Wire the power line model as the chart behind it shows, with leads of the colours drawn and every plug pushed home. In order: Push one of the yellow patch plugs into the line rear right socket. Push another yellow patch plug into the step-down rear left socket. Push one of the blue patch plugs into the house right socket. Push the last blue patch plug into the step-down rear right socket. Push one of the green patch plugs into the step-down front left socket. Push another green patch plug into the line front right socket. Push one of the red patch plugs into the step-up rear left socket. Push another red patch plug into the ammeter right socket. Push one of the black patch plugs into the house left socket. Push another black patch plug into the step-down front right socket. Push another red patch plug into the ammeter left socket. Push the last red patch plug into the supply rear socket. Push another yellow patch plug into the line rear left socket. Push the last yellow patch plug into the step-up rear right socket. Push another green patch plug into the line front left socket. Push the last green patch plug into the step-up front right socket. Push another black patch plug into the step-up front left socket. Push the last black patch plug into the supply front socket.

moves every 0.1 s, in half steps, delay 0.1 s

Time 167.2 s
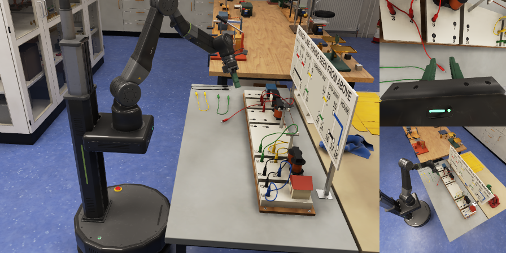C529 R563676663530587460506457410030e473574661

R460550463485478558500
R466552468490478559500
R469550471496480559500
R474550474501480560500
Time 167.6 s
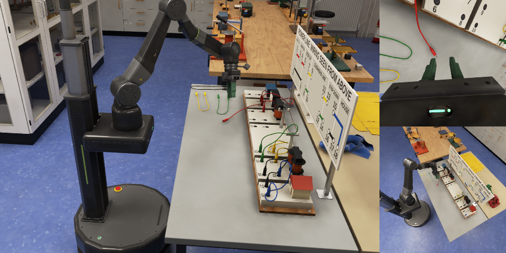C529 R554688655495589454542460419030e485582664

R477550477506480559500
R479546479512482555500
R482542482514484550500
R487532485513488538500
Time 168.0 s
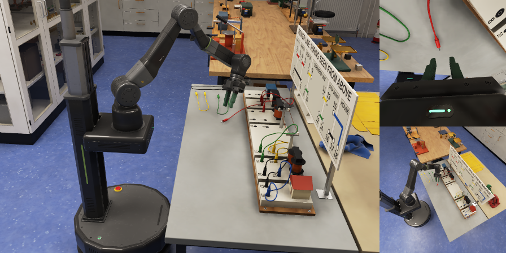C529 R550698651465584458564488424030e499592664

R491522490510492526500
R495510495506496513500
hold
hold
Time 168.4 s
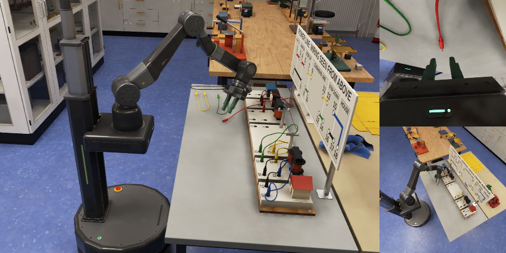C529 R549702650457581460568500427030e503596664

R498522499
R498546499
R498552499
R498542499
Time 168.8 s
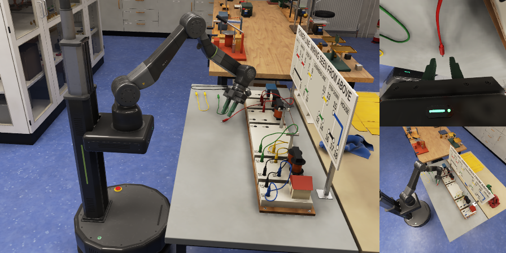C529 R549708650457581460568500427030e505599664

R498530499
R498518499
R498508501
hold
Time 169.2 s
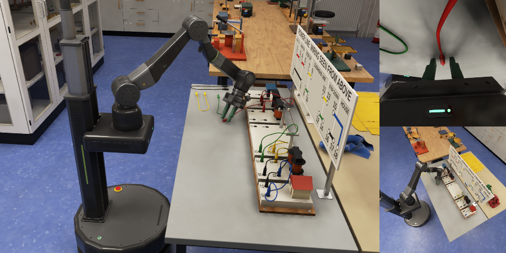C529 R549714650457581460568500427030e508603666

hold
R499498498500502500470
hold
hold
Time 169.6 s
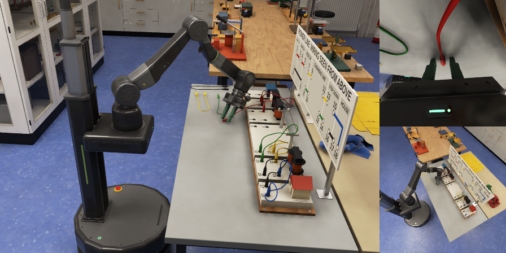C529 R549714650457581460567500426030e508603666

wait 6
R498500499
hold
hold
R501482504499500498500
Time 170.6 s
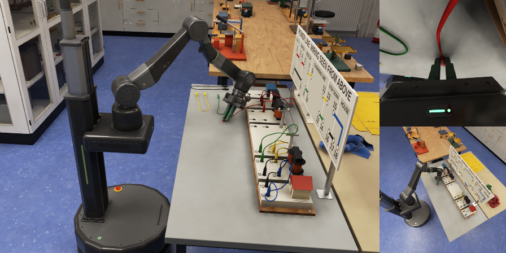C529 R549714650457581460567500426011e508603666

R507460510498500492500
R514434519493500477500
R522418525489500462500
R528414534488502449500
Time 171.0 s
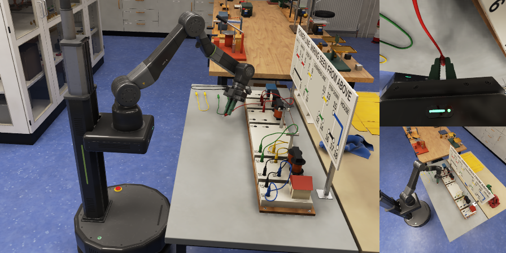C529 R552702654470585456566486426011e500594666

R535418542490504445500
R541430551492504442500
R545442556496506441500
R549456561500506442500
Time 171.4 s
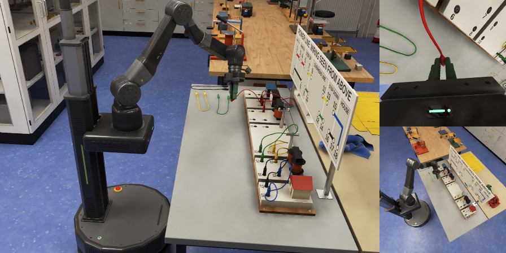C529 R560688663500587451554459426011e489586668

R551468562504506443500
R554478566509508443500
R554484566515508444500
R554488566521506444500
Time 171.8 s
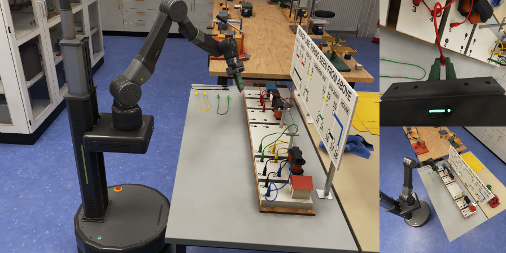C529 R571682677533582453528444422011e483583672

R554488566526506447500
R555490568532506451500
R557492567537504454500
R558492566542504457500
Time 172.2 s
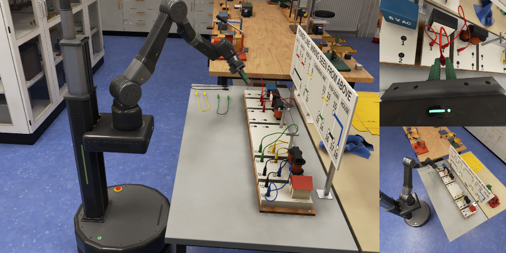C529 R583680692560572466504455411011e483585675

R560496566543504463500
R562506565545502468500
R561520562543500475500
R546542545533500484500
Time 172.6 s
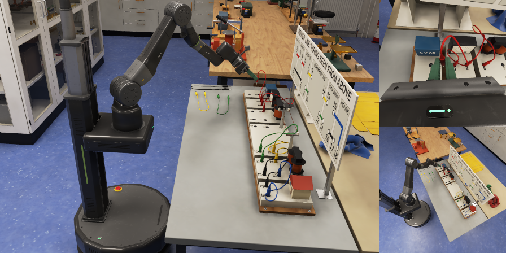C529 R597680706577562485493485401011e488589677

R530556525523500493500
R513556509514500498500
R504546499
R499526496
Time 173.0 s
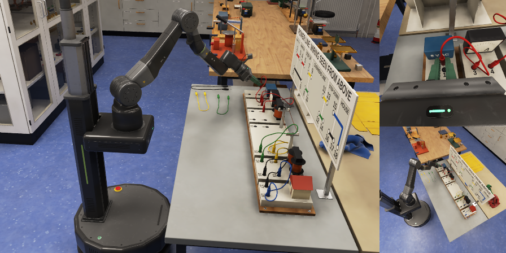C529 R602691712580560494492500400011e496597678

hold
hold
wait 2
R499506498
R498512499
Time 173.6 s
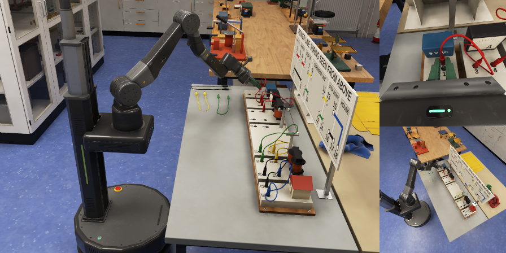C529 R602694712580560494492500400011e498599679

R498514499
R498510499
R498508499
R498508499
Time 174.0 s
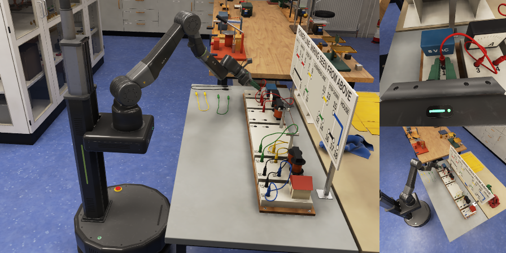C529 R602697712580560494492500400011e499600679

R499508498
R499508498
R499510498
R499514498
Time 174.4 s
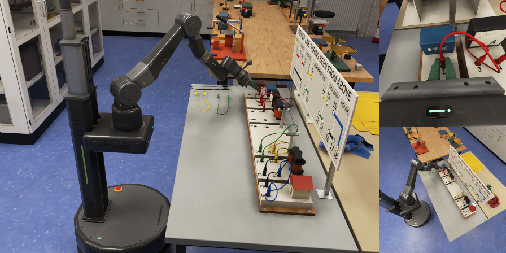C529 R602698712580560494492500400011e500601679

R499518498499500502500
R499520498
R499524498
R499530498
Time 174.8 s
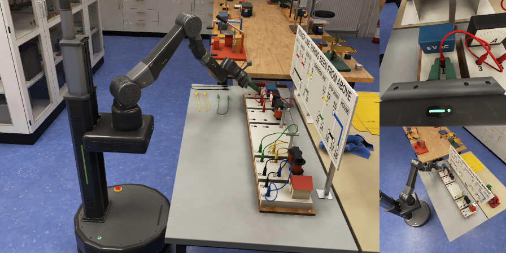C529 R602700712581559493492500400011e501603680

R499530498
hold
hold
R499508498
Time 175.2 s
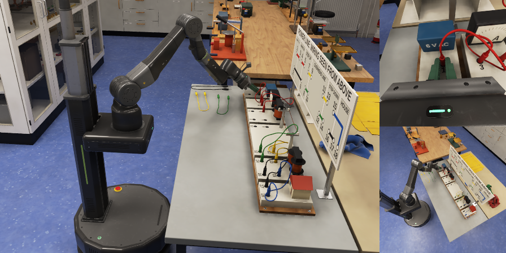C529 R602702712581559493492500400011e502604680

R499500498501500504519
R499498498
hold
R499496498
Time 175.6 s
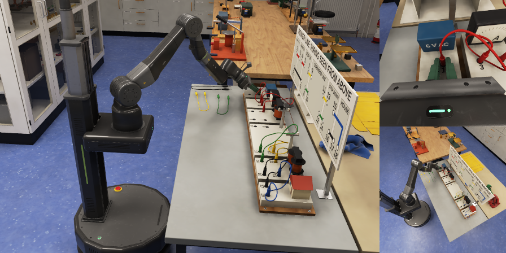C529 R602702712580560494492500400030e501603680

R495492497
R485478498
R473458499498498501500
R459430503
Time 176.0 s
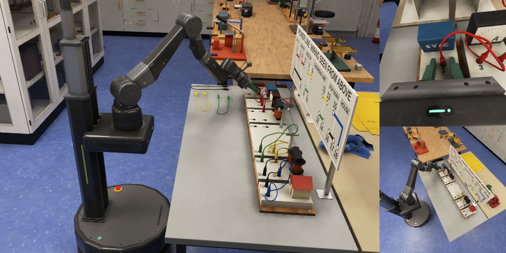C529 R601699712580560494492500400030e498600679

R449410504
R446394507507504502500
R445384512516510504500
R444380514526514505500
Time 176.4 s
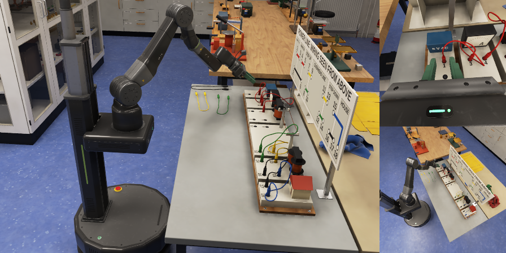C529 R591679714579561495491503400030e483585676

R440382515536516509500
R428388518541514513500
R415398522542512517500
R397420525544508525500
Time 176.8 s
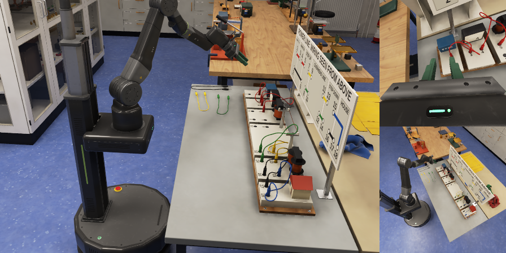C529 R577655718574567504480528406030e464573668

R384446529544506531500
R376484531543504540500
R380518530540504545500
R397550525537506550500
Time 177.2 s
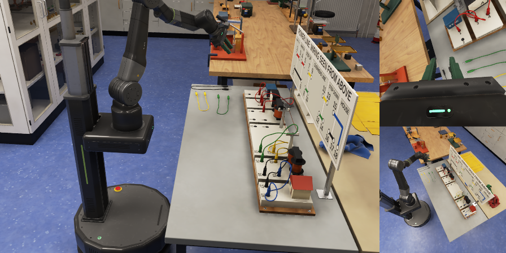C529 R555646723560577522469548418030e452567660

R416572520532510553500
R438586516530514554500
R453590511529518552500
R466588505527522552500
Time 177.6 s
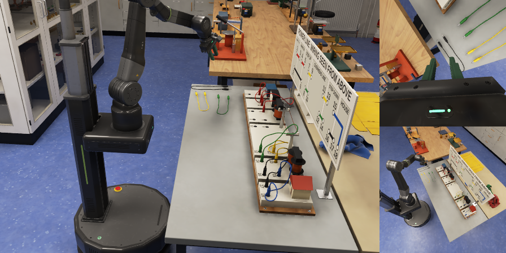C529 R536662729529586541442550436030e452567659

R476586503527524551500
R482584503526528549500
R484582502526530549500
R486578502526532547500
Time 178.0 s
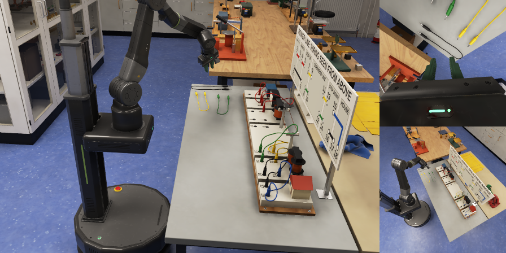C529 R531678730510584553419538455030e461570663

R486574502527532544500
R485568500524532541500
R489560499521530536500
R491546498516524529500
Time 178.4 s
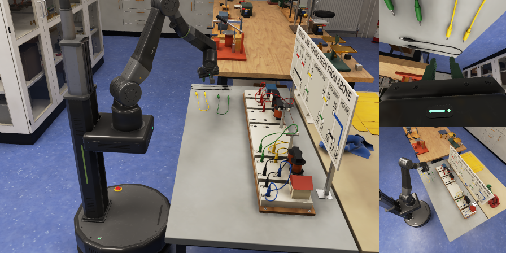C529 R528696731498572569402512485030e478579667

R493530498512518520500
R495514497505510511500
hold
hold
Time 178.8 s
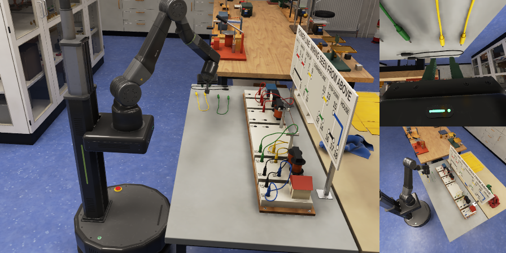C529 R527701732498567574400500497030e483582668

hold
R498524499
R496546499
R498552499
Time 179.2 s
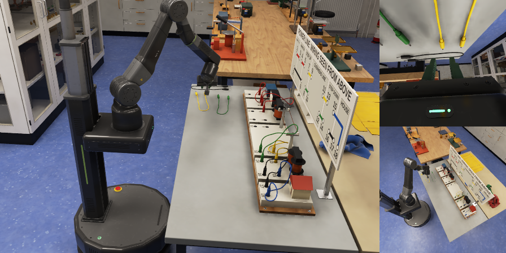C529 R527706732497567574400500497030e486584669

R497542497
R497530497
R498518499
R498508499
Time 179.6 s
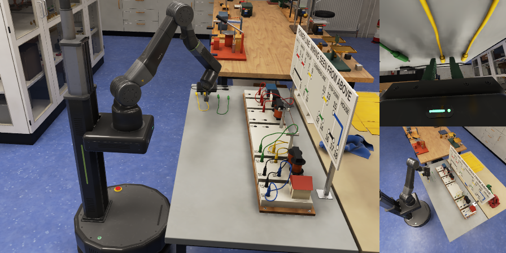C529 R527713731497567574400500497030e490588671

hold
R498500499500500500470
hold
hold
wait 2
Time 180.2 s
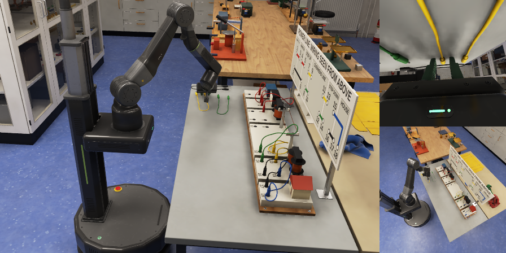C529 R527714731497567574400500497030e491589672

hold
hold
hold
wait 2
R498478499
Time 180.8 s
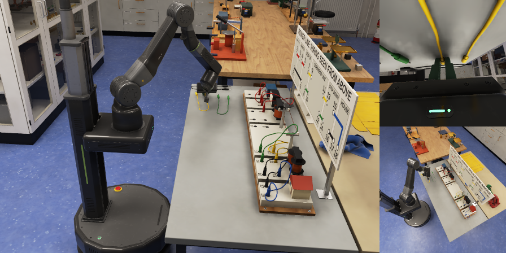C529 R527714731498567574400500497010e491589671

R499454496499496496500
R501426487497484482500
R502410477495474468500
R502402462490466459500
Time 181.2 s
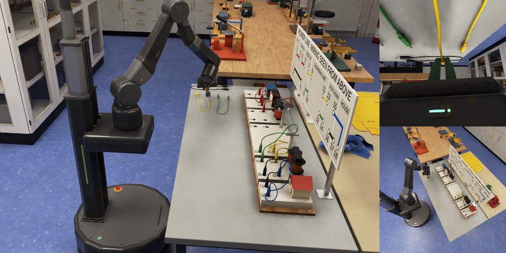C529 R527700729498569572402512486010e481580666

R498402451487462456500
R497404447485462454500
R497408447483462455500
R498412449481464455500
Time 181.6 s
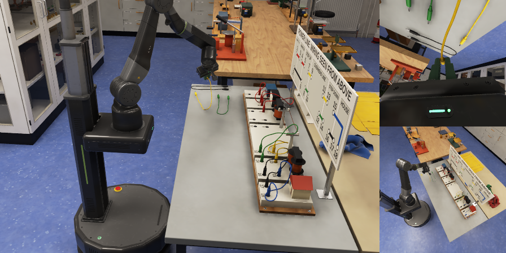C529 R527680718503576565418539458010e463569656

R496414451479464456500
R499412454479464454500
R502412458479464454500
R506412461479466454500
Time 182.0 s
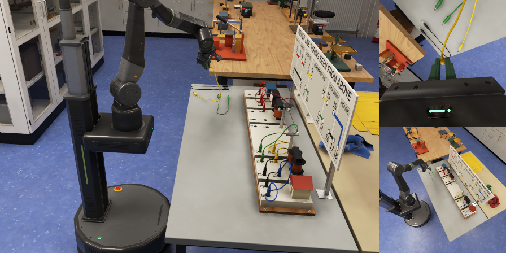C529 R527664710512582556444552436010e450564649

R509412464477466455500
R511410466475468455500
R514408469475468455500
R519408472473470456500
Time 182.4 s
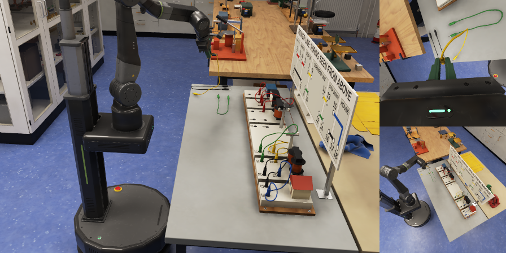C529 R529645702527585546481552417010e435562640

R523406473471470456500
R528402473469472457500
R532400472468474455500
R534396467465474456500
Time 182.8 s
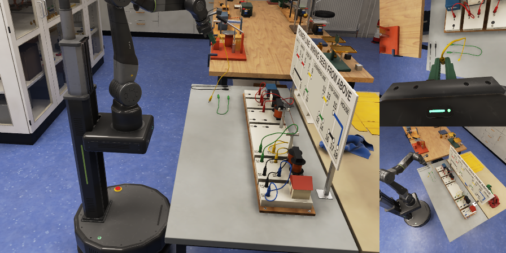C529 R534624696545582535514532407010e427561635

R534394457463476459500
R530406429466480468500
R524426404471482479500
R514458390477480494500
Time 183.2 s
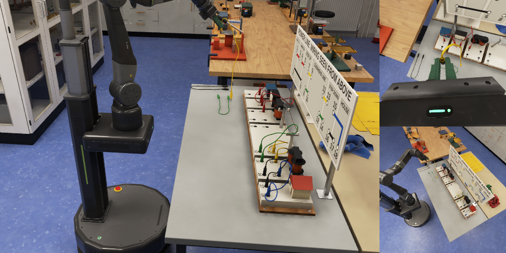C529 R541604685561575525536502407010e423561631

R504486391482478503500
R495502395488474508500
R488510399492470509500
R481518404496468507500
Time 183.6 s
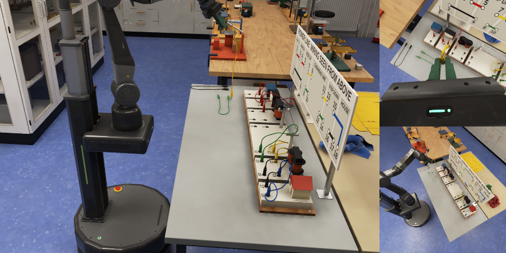C529 R541601659554580528555492417010e418562632

R472524408499468504500
R457528415502468501500
R444534420506468498500
R439538432507472496500
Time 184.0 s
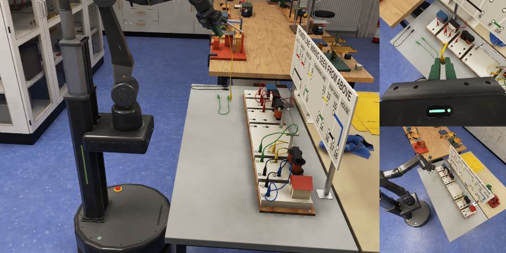C529 R534606643546580539571494430010e416562635

R440540444509478495500
R448546457510486499500
R462552463511490501500
R485562471508496506500
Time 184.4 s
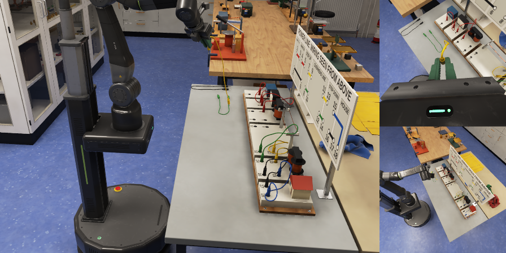C529 R522615631542575552580497440010e413562640

R507570479508502512500
R530572487506508515500
R547572491506510515500
R570576490503514512500
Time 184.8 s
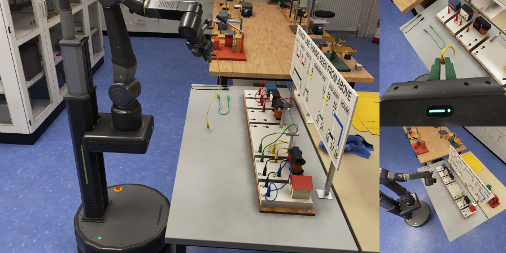C529 R525630627537575555579507438010e421561638

R592578486502518508500
R606574484501522502500
R614570484498526499500
R616568485496528495500
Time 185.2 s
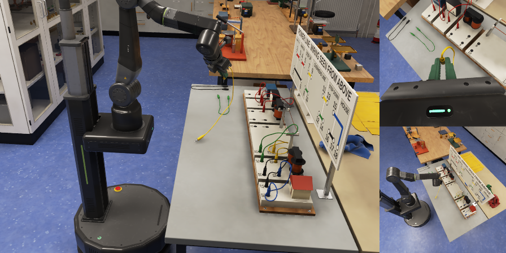C529 R545646624540576552569512429010e442562631

R619568487496528493500
R618566485495528491500
R616566485495528489500
R615568486494528487500
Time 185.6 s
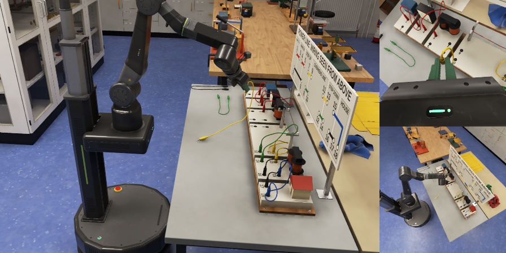C529 R570661621552575540554508416010e462567627

R611570487492528488500
R590576489493524491500
R564580492496518495500
R536572496498514499500
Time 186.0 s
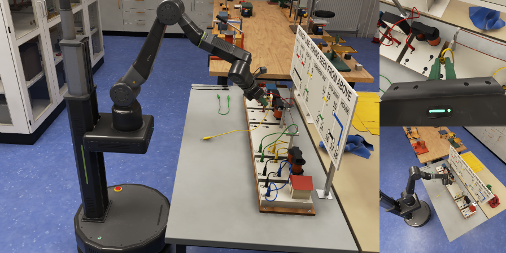C529 R591678618562574527539501408010e482576626

R516560499498510501500
R504550501
R500542500
R500524500
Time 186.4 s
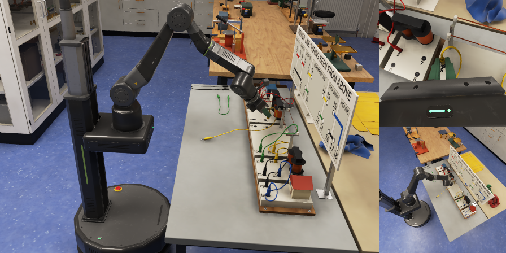C529 R595692618563574523534500406010e493583626

R498506501
hold
hold
hold
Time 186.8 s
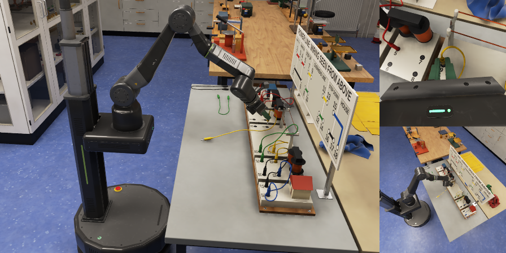C529 R595693618563574523534500406010e494584626

hold
hold
R499498502
hold
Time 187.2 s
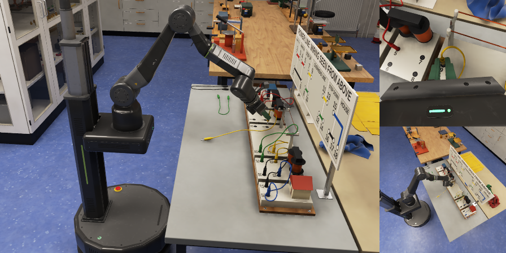C529 R595693618563574523534500406010e494584626

hold
hold
hold
R498508501
R498516501
